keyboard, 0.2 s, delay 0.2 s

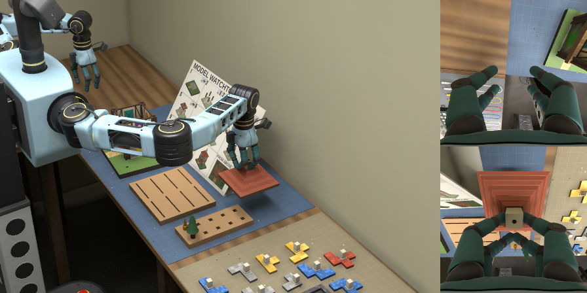R 67 1132 1660, 1 100 1, 50 0 -86, 17, tips 19 -16 130, 19 17 130, -19 4 126, -19 -5 126. L -460 1115 2137, 0 100 0, 60 0 -80, 50, tips 19 33 131, 19 -33 131, -19 -33 131, -19 33 131. Base. Camera 1305, 0 54 84, 100 0 0

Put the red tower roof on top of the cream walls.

R> a39 r10 w21 x15
